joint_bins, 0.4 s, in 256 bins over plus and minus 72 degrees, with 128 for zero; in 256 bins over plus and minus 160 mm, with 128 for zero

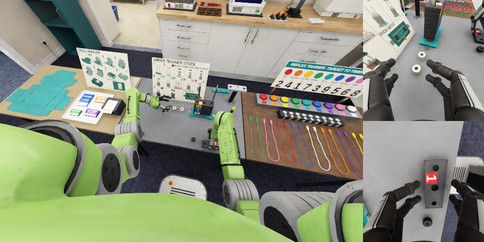R joints -11 -30 69 57 140 118 -32, 429 -131 37, -1 0 -100, -100 -4 1, 63, tips 18 -13 146, 18 66 147, -18 66 146, -18 -13 147. L joints 24 20 28 35 90 -110 26, 608 206 83, 26 -78 -57, -95 -31 0, 63, tips 18 13 146, 18 -66 147, -18 -65 147, -18 13 147. Torso joints 722. Base. Camera 99 14 792, 49 10 -87, 19 -98 0

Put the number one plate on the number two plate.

128 130 123 127 131 123 130 127 128 128 128 128 128 128 128 128 128 128 128 128 128 128 128 128 128 128 128 128 128 128 128 128 128 128 128 128 128 128 128 128 128 128 128 128
